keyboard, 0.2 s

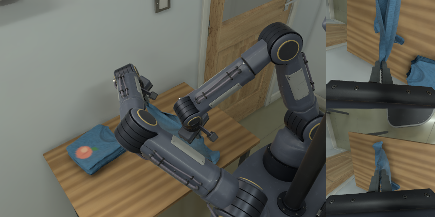R 103 827 727, 20 90 38, -61 42 -67, 4. L -92 827 908, 21 89 39, -61 43 -66, 4. Base. Camera 1105, -2 69 72, 100 2 0

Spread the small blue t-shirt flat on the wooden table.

R> d13 r35 w13 i2 j1 L> d12 r35 w13 i1 j1
